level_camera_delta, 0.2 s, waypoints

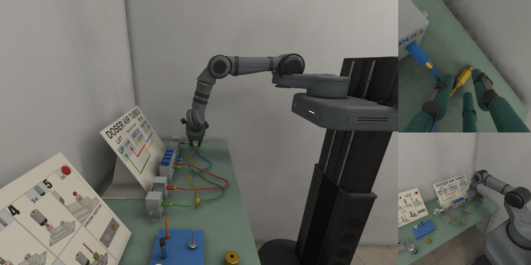R -18 444 1055, -2 73 69, -4 -69 72, 33. Base. Camera 477, 0 34 94, 100 -1 0

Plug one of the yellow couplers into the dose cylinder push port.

R499513502500500500487 B500500500
